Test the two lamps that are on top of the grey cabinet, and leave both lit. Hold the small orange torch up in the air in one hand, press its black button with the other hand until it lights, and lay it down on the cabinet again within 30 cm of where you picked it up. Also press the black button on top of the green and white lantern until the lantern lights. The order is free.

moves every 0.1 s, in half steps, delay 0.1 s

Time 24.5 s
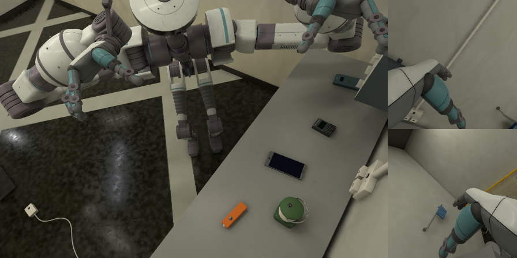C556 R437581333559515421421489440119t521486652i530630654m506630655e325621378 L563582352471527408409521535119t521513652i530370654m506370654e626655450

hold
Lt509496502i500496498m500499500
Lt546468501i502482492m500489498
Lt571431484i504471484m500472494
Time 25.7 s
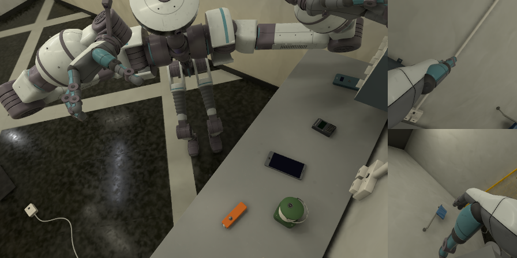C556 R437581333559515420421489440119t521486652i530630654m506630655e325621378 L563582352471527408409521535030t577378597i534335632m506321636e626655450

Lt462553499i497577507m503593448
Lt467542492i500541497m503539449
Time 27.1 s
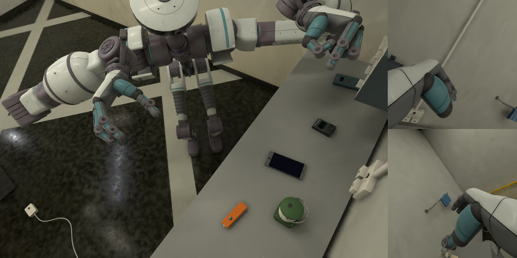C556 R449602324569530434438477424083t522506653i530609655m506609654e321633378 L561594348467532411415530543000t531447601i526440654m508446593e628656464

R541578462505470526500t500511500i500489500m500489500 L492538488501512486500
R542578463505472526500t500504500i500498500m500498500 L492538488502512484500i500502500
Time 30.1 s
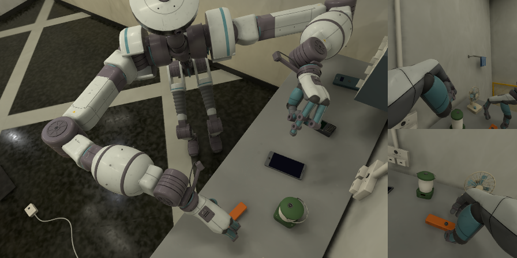C556 R494700290524596513565494424053t521521653i530595655m506595655e359648351 L548638334458563435470558576000t530446600i526440654m508446593e628649481

R504508500t501518497i500489498m500494499
R504510500t500501500i500499500m499500500
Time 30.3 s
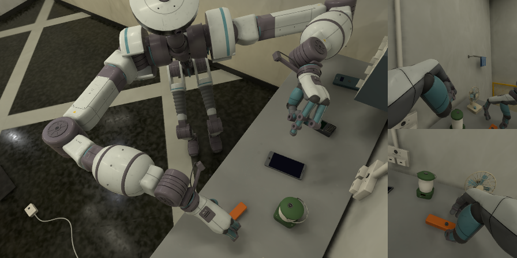C556 R495701290524596513565494424046t522526653i530591654m506593654e359648351 L548638334458563435470558576000t530446600i526440654m508446593e628649481

R503510497497500501500t500507499i500494500m500497500
R503510499t499492502i500505501m500501501
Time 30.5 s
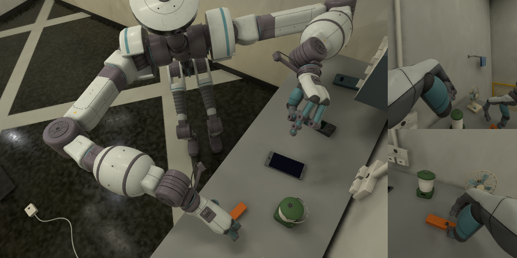C556 R495702290524596513565494424038t522531652i530588654m505591654e360648351 L548638334458563435470558576000t530446600i526440654m508446593e628649481

R503510499t500494501
R502512501
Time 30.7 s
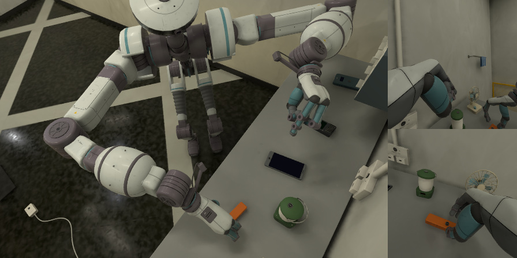C556 R495703290523597512565494424040t521529653i530588654m506591654e360649351 L548638334458563435470558576000t530446600i526440654m508446593e628649481

R503512499
R501510498
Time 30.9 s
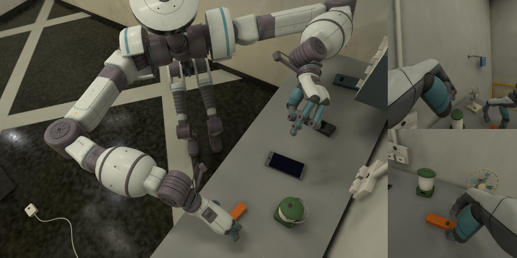C556 R496704290523597512565494424046t521525653i530591655m506591655e360650351 L548638334458563435470558576000t530446600i526440654m508446593e628649481

R500510500
R500512500
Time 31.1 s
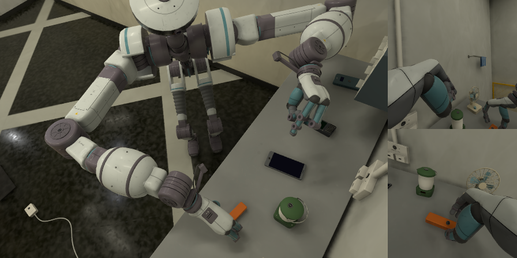C556 R496705289523597512565494424046t521525653i530591655m506591655e361650351 L548638334458563435470558576000t530446600i526440654m508446593e628649481

R500512500
R500512500
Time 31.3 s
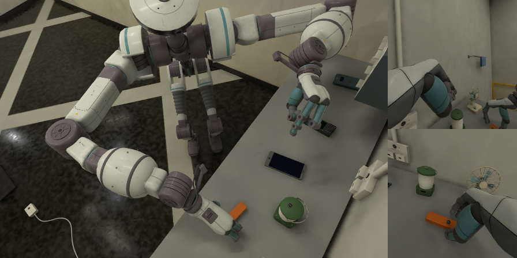C556 R496706290523597512565494424046t521525653i530591655m506591655e360650351 L548638334458563435470558576000t530446600i526440654m508446593e628649481

R498512499
R500512500
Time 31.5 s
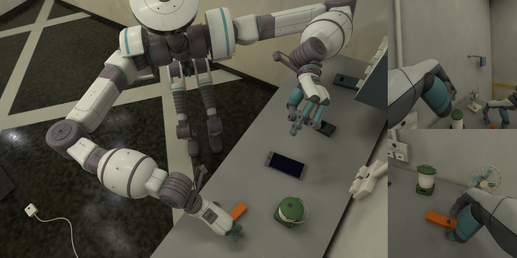C556 R496707290523597512565494424046t521525653i530591655m506591655e361651351 L548638334458563435470558576000t530446600i526440654m508446593e628649481

R500512500
R500512500
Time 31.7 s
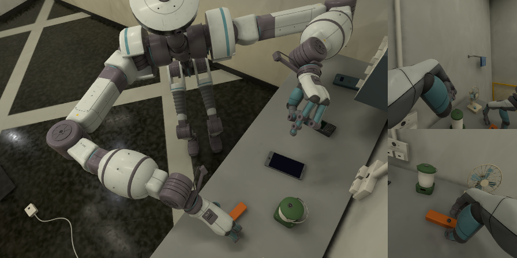C556 R496709289523597512565494424046t521525653i530591655m506591655e361652351 L548638334458563435470558576000t530446600i526440654m508446593e628649481

R500512500
R500510500
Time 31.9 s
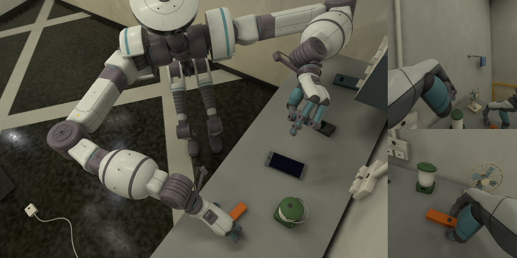C556 R496710289523597512565494424046t521525653i530591655m506591655e361652351 L548638334458563435470558576000t530446600i526440654m508446593e628649481

R500500500
hold
hold
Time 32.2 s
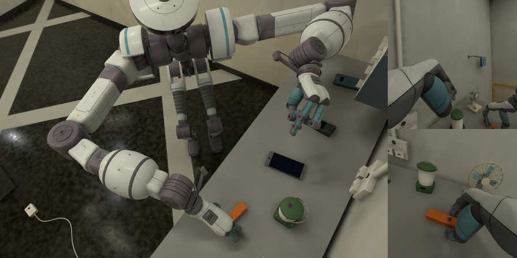C556 R496710290523597512565494424046t521525653i530591655m506592655e361653351 L548638335458563435470558576000t530446600i526440654m508446593e628649481

hold
hold
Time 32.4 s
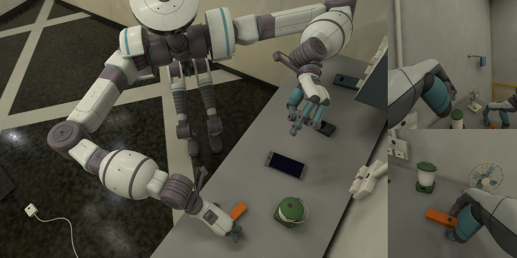C556 R496710289523597512565494424046t521525653i530591655m506592655e361653351 L548638334458563435470558576000t530446600i526440654m508446593e628649481

hold
Rt500502500i500499500m500499500
Rt500505500i500496500m500495500
Rt500506500i500495500
Rt500505500i500495500m500495500
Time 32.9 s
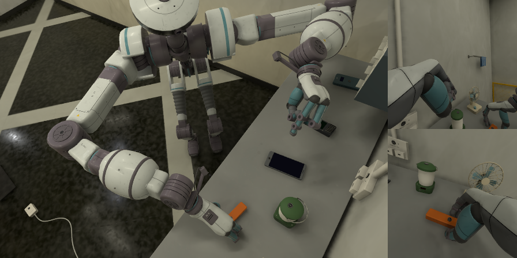C556 R496710289523597512565494424043t522526653i530590655m506590655e361653351 L548638334458563435470558576000t530446600i526440654m508446593e628649481

Rt500505500i500495500m500494500
Rt500504500i500495500
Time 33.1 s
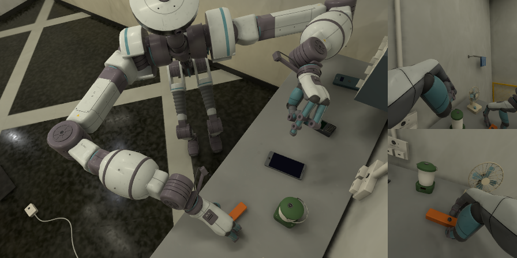C556 R496710289523597512565494424036t522530653i530587655m506587655e361653351 L548638334458563435470558576000t530446600i526440654m508446593e628649481

Rt500504500i500495500m500494500
Rt500504500i500495500m500494500
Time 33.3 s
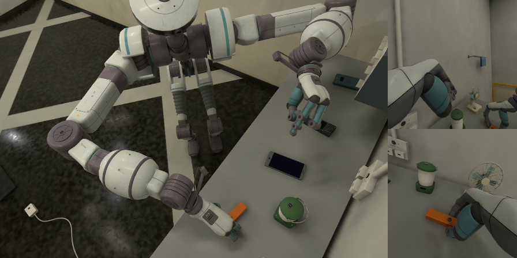C556 R496710289523597512565494424030t522533653i530584655m506583655e361653351 L548638334458563435470558576000t530446600i526440654m508446593e628649481

Rt499500500i500498500m500499500
Rt500510497i500494498m500497498
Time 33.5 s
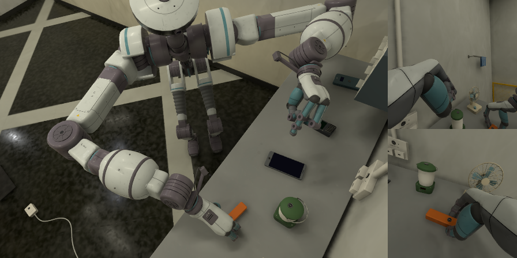C556 R496710289523597512565494424028t522533654i530581655m506581655e361653351 L548638334458563435470558576000t530446600i526440654m508446593e628649481

Rt502524492i500486495m500493496
Rt504536486i500478492m500488495
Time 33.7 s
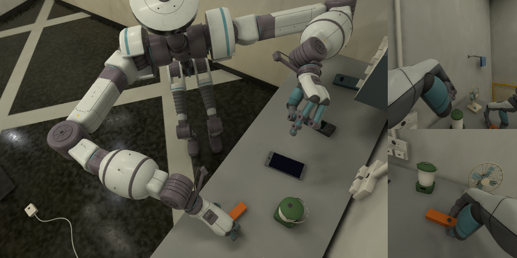C556 R496710289523597512565494424027t522533654i530581655m506581655e361653351 L548638334458563435470558576000t530446600i526440654m508446593e628649481

Rt504536487i500478492
Rt504535487i499477492m501488496
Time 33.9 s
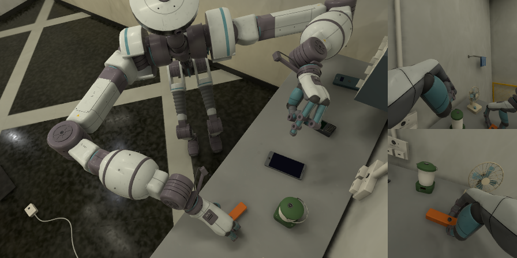C556 R496710289523597512565494424024t522536653i530580654m505580654e361653351 L548638334458563435470558576000t530446600i526440654m508446593e628649481

hold
hold
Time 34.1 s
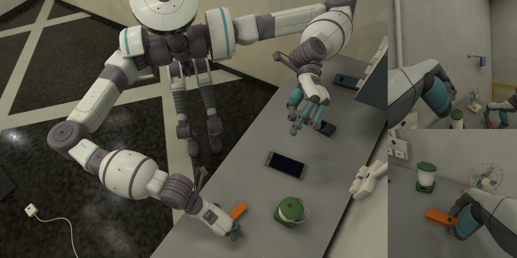C556 R496710289523597512565494424024t522536653i530580654m506580654e361653351 L548638334458563435470558576000t530446600i526440654m508446593e628649481

R501482503503504499500 L488508493501502496500
R505462509504508495500 L474518483501506492500
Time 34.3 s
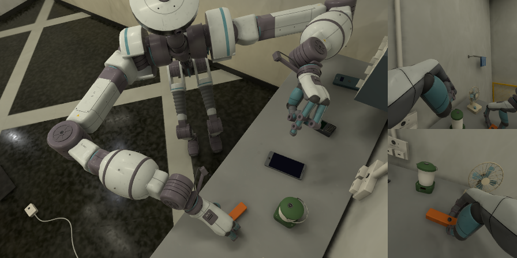C556 R496710289523597512565494424024t522536653i529580654m506580654e361653351 L548638334458563435470558576000t530446600i526440654m508446593e628649481

R514442518504514491500 L459532473503512486500
R526434532506518490500 L449540467503514482500
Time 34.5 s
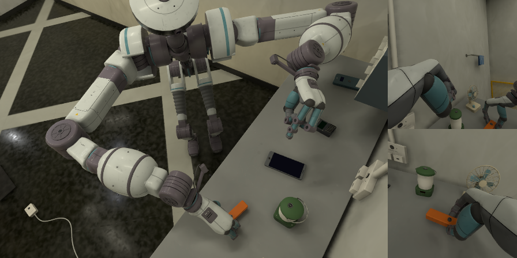C556 R496705291526596513562494422024t522536653i529580654m506580654e360651351 L545641332459565436474559577000t530446600i526440654m508446593e628653477

R540428546507524488500 L438548461503518475500
R548430558508528486500 L432554458504520474500
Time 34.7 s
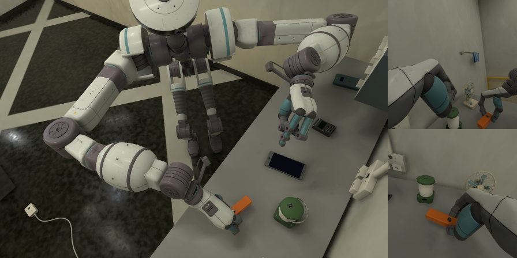C556 R500698294530594513556493417024t522536653i529580654m506580654e360649351 L539645329460569440483559579000t530446600i526440654m508446593e628661468

R554436566509532482500 L431558458505522472500e477560399
R553442568511532483500 L432560458504522474500e474546408
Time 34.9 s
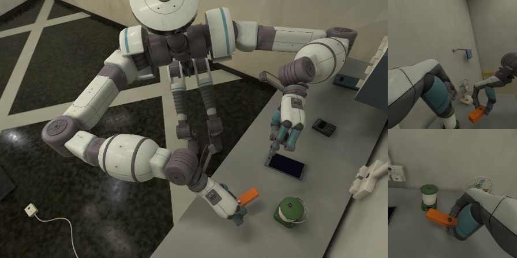C556 R505691300537592511546493412024t522536653i529580654m506580654e361646351 L532651325463574444495559581000t530446600i526440654m508446593e626669457

R551452563510528485500 L443556465505520476500
R545462554507524488500 L459554473504516480500
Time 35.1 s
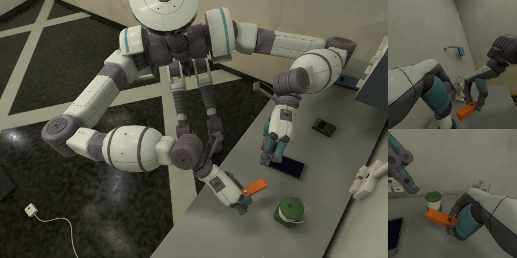C556 R512684309545589510533494406024t522536653i529580654m506580654e364643350 L524659320467579449509557582000t530446600i526440654m508446593e622676443

R535472542506518491500 L476544484502512484500
R526478532505512493500 L488536491502508490500
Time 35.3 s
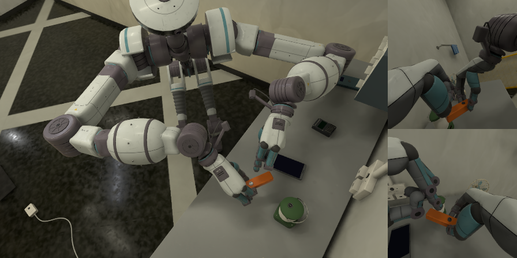C556 R516681313549587508526495404024t522536653i529580654m506580654e367642349 L521664318469582451517555582000t530446600i526440654m508446593e621678440

R515486521e510492497 L497522497502504494500
R508492512501502498500e509488499 L499514497501502496500
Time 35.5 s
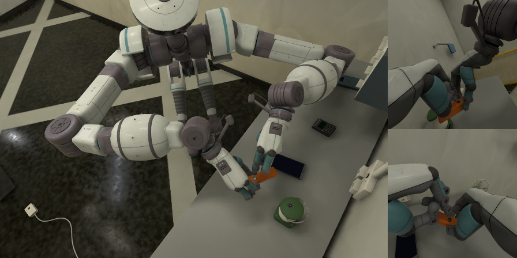C556 R518679315550586508524495403024t522536653i529580654m506580654e368642349 L521667317470582452519554582000t530446600i526440654m508446593e621679439

hold
L500500500
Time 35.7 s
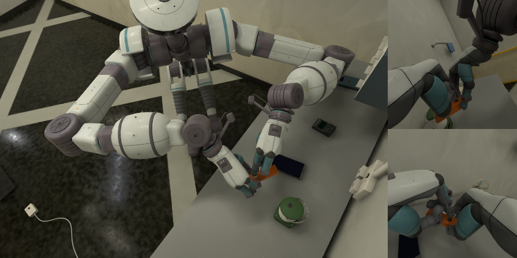C556 R519678316551586508523495403024t522536653i529580654m506580654e369640349 L521668317471583452520554582000t530446600i526440654m508446593e620679439

hold
hold
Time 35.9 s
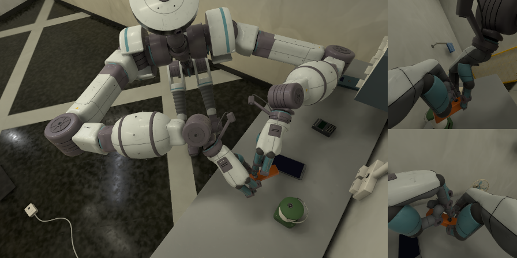C556 R519679316551586508523495403024t522536653i529580654m506580654e369640349 L521668317471583452520554582000t530446600i526440654m508446593e620679439

L500500500
L500504500
L498508499
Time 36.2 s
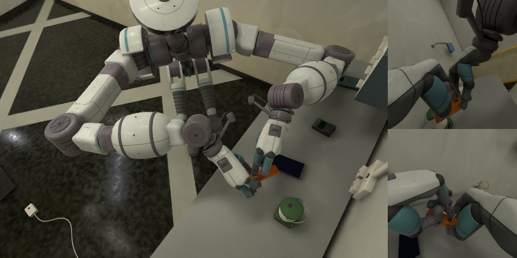C556 R518679316551586508523495403024t522536653i529580654m506580654e369640349 L521668317471583452520554582000t530446600i526440654m508446593e620679439

L497512501
L497512501
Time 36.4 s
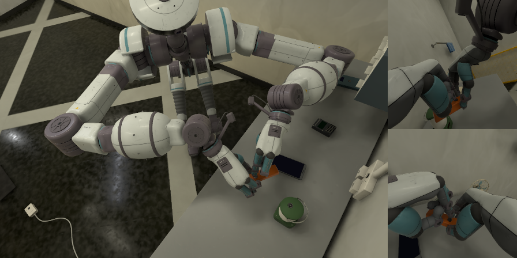C556 R518679316551586508523495403024t522536653i529580654m506580654e369640349 L521669317471583452520554582000t530446600i526440654m508446593e620680439

L500512500
L502510501
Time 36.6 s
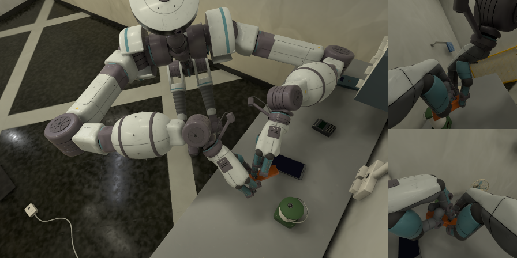C556 R518679316551586508523495403024t522536653i529580654m506580654e369640349 L521670317471583452520554582000t530446600i526440654m508446593e620680439

L504510501
L504510501
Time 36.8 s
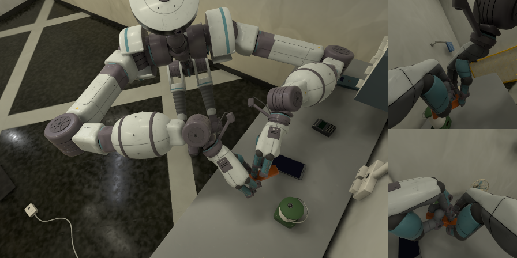C556 R518679316551586508523495403024t522536653i529580654m506580654e369640349 L521671317471583452520554582000t530446600i526440654m508446593e621680440

R500500500500502500500 L504510501
L502510501
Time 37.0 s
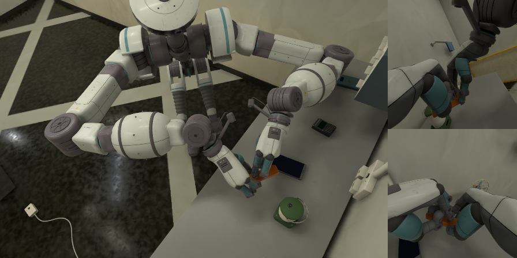C556 R518679316551586508523495403024t522536653i529580654m506580654e369640349 L521672317471583452520554582000t530446600i526440654m508446593e621680441

L502508501
L503508499
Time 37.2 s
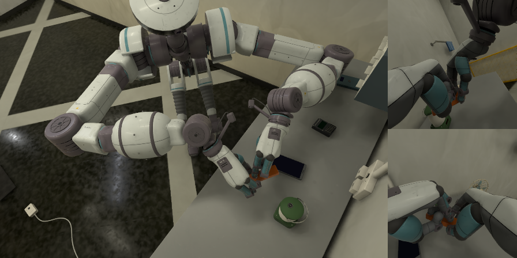C556 R518679316550586507522495403024t522536653i529580654m506580654e369640349 L521673317471583452520554582000t530446600i526440654m508446593e621680441

L504510500
L504510501
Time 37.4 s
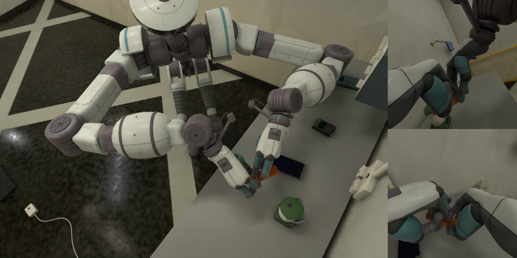C556 R519679316550586507522495403024t522536653i529580654m506580654e369640349 L522674317471583452520554582000t530446600i526440654m508446593e621680442

L504512501
L503514499
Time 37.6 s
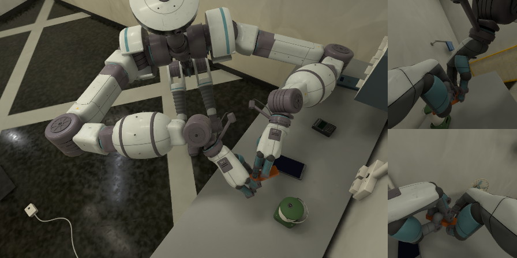C556 R519679316550586507522495403024t522536653i529580654m506580654e369640349 L522674318471583452520554582000t530446600i526440654m508446593e621680442

R500500500 L500500500500500500500
hold
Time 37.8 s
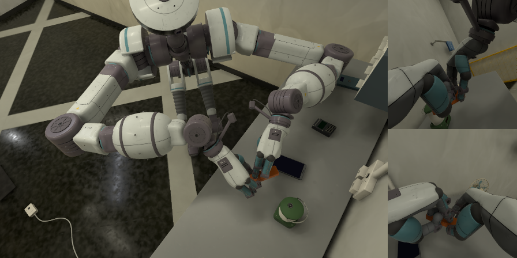C556 R519680316550586507522495403024t522536653i529580654m506580654e369641349 L522675318471583452520554581000t530446600i526440654m508446593e621681443

L498498499i499501500
hold
